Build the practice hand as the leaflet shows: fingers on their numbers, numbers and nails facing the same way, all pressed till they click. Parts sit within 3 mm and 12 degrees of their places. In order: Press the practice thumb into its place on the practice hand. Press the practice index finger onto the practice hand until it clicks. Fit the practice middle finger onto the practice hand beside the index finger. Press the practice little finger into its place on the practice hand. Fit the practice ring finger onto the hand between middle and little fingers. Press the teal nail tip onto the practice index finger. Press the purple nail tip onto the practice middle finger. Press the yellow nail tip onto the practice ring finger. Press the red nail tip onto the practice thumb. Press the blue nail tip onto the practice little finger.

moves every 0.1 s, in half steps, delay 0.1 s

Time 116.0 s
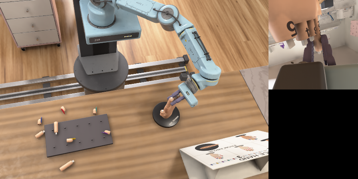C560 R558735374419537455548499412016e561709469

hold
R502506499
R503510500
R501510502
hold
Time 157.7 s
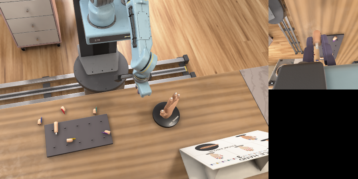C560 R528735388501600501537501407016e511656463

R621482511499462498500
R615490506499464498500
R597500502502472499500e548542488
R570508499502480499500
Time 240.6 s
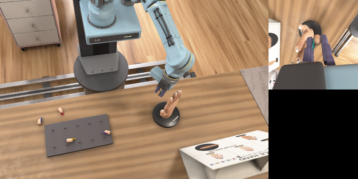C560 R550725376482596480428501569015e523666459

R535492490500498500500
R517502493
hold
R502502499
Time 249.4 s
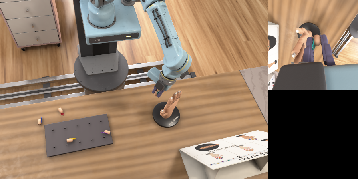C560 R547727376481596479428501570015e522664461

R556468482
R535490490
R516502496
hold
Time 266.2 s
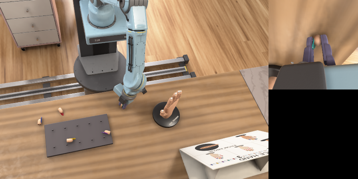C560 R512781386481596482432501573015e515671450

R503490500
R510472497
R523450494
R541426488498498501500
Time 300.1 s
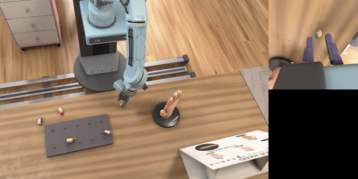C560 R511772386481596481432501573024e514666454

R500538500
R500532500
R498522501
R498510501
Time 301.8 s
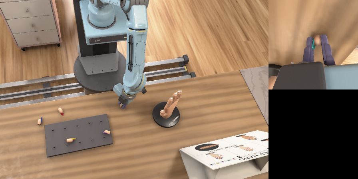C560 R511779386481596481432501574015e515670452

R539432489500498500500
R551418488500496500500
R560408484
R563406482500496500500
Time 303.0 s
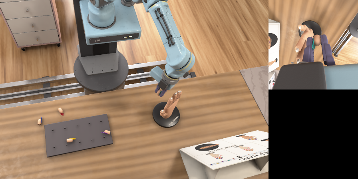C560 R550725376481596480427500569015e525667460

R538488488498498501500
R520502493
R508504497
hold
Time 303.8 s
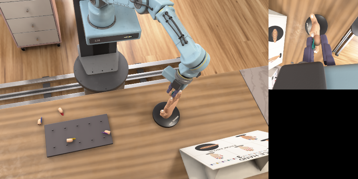C560 R558722373481596479426500568015e530675456

R444518515500502500500
R428534520
R418554522503502500500
R411572524503504500500
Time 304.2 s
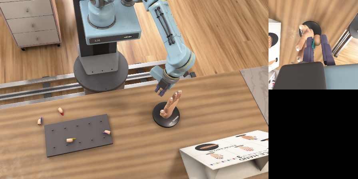C560 R545727377481596479427501569015e524665461

R413586523
R416592523501504502500
R426596521e477500485
R432600519501502502500
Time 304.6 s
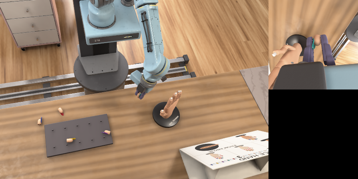C560 R526747382480596481429499571015e518660463

R438604517500504500500
R449604515500504500500
R459594512
R471578508501502502500
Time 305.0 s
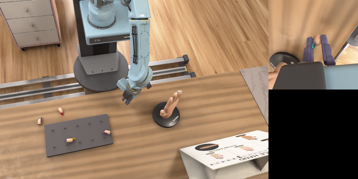C560 R514769386479596481431499572015e515664457

R485552503
R494530502
R498510501
hold
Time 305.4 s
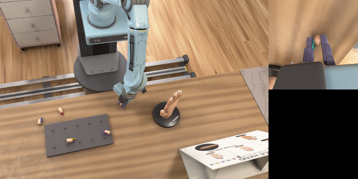C560 R511779386478596482431498573015e516670452

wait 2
R500502500
R500504500502500499500
R500508500503500500500
R500508500
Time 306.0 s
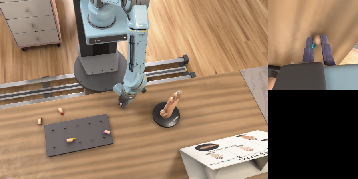C560 R511780386478596482431498573015e516671451

R500510500
R500508500
R500500500
hold
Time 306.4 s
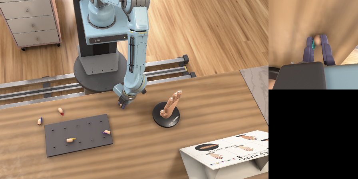C560 R511781386478596483431497573015e517672451

hold
hold
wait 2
R500500500500500500510
R500500500500500500509
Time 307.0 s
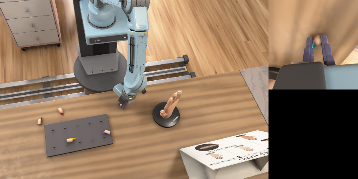C560 R511781386478596483431497573015e516672451

hold
hold
hold
R503500498
R505498494
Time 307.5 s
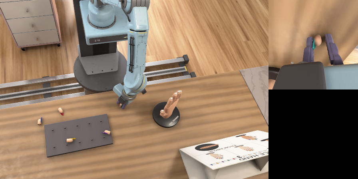C560 R511781386478596483431497573024e516672451

R504492495
R502482499
R500464500
R500450500499500498500
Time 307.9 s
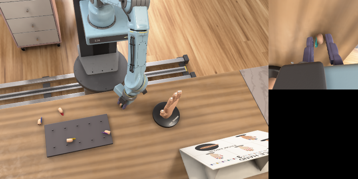C560 R512779385478596483431497573024e516671451

R498454501
R498468501498500497500
R498488501498500497500
R498504501498500497500
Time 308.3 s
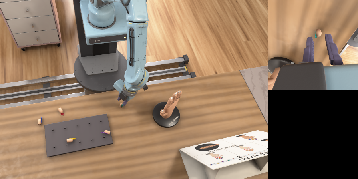C560 R511770386480596482431499573024e514665455

R500508500
hold
hold
R500506500
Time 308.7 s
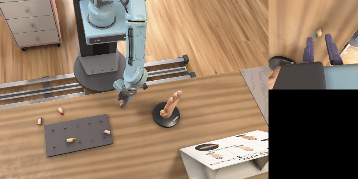C560 R511770386481596481431501573024e513665455

R500514500
R502526499
R502536499500502500500
R500536500
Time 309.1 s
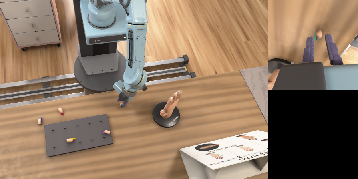C560 R511775386481596481432501573024e514667454

R498532501
R498522501
R498512501
hold
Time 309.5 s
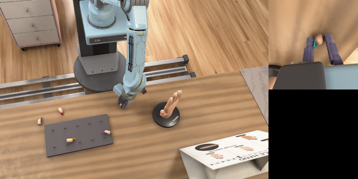C560 R511781386481596481432501573024e516671451

hold
hold
R500500500500500500476
hold
hold
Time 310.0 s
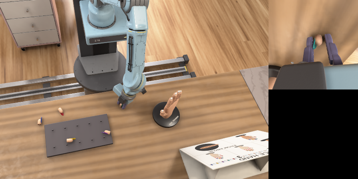C560 R511781386481596481432501573020e516671451

hold
hold
hold
R500498500
R502492499
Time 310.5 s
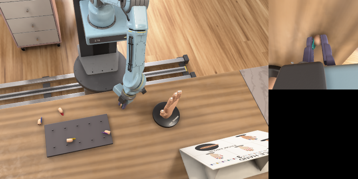C560 R511781386481596481432501573015e516671451

R508478497
R516460496500498500500
R531440492
R546424489
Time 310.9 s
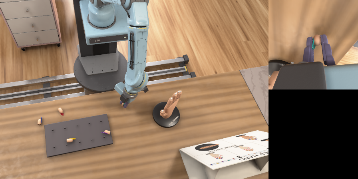C560 R514774385481596481432501573015e516669453

R556414485500498500500
R562408483
R566404482500498500500
R566406482498498501500
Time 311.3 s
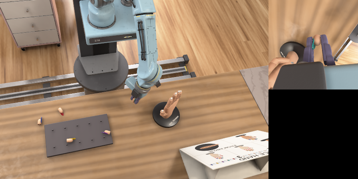C560 R526755382481596481431501572015e518663459

R565408481498498501500
R568408481500498500500
R569414480500498500500
R574422479
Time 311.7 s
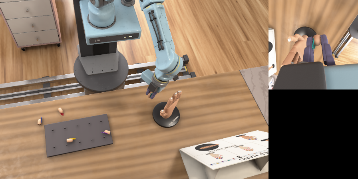C560 R541734378481596480430501571015e522663462

R571436479500498500500
R563456482
R545478487498498501500
R529496492
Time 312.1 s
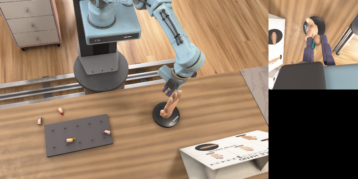C560 R556721374481596480429501570015e528671458

R513502493
R504504495
hold
hold
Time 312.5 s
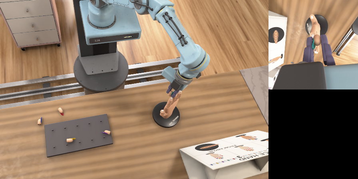C560 R558721373481596479428501570015e530676456

R486504505
R468508511
R444518515
R428534520503502500500
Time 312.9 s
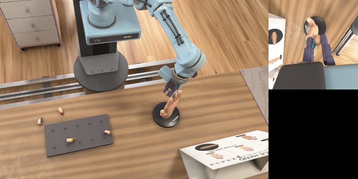C560 R554723374481596479428501570015e528672458

R416554523
R411572524501504502500
R411584524
R420588523500502500500
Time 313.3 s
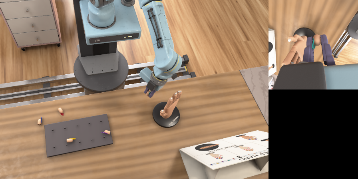C560 R535736379480596480430500571015e521662463

R425596522501504502500e475498486
R431600520e481510477
R438606517501502502500
R447606516500502500500
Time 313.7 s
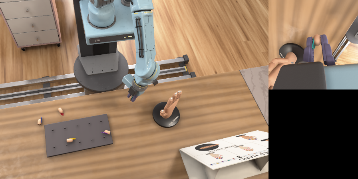C560 R519758384479596481431499573015e516661460

R459596512500504500500
R473576507
R486550505
R494528502
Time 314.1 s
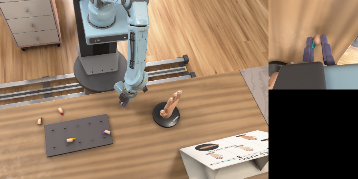C560 R511777386478596482433499574015e516668453

R498510501
R500504500
hold
hold
R500500500502500499500
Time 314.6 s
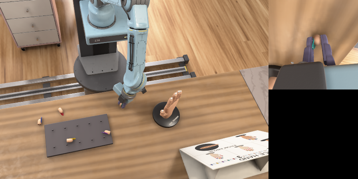C560 R511779386479596482433499574015e516670452

R500504500503500500500
R500506500503500500500
R502508499
R499510498
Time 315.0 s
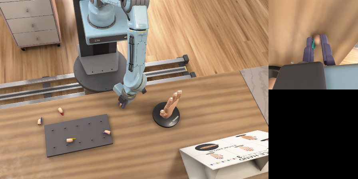C560 R511780386479596483433498574015e516671451

R500510500
R500500500
hold
hold
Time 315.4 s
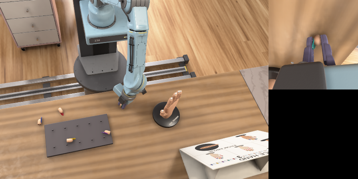C560 R511781386478596483433498574015e516672451

hold
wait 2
R500500500500500500510
R500500500500500500509
hold
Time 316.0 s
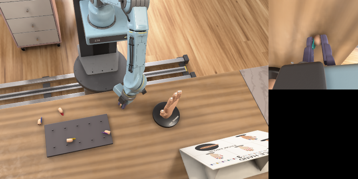C560 R511781386479596483433498574018e516672451

hold
hold
R502500499
R504500495
R504494495
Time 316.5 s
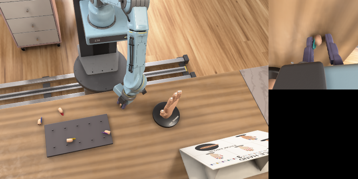C560 R511781386479596483433498574024e516672451

R503484498
R500468500
R500458500499498498500
R498460501498496497500
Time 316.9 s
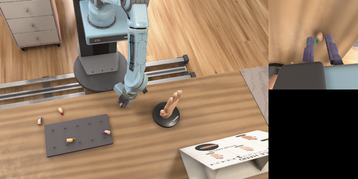C560 R511776385479596483432498574024e516670452

R500472503498496497500
R498484501
R498494501
hold
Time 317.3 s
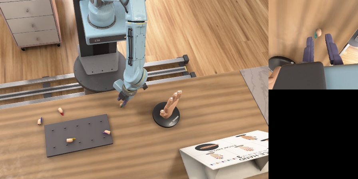C560 R511770386481596481431500572024e513665455

hold
R502504499
R502512499
R502526499499502498500
R500536500
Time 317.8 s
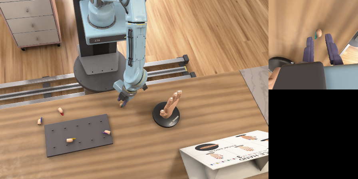C560 R511772386481596481431501572024e513666454

R500538500
R500532500
R498520501
R498510501
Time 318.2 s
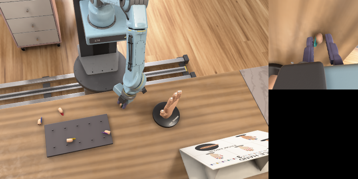C560 R511780386481596481432501573024e515670451

hold
R500502500
hold
hold
R500500500500500500476
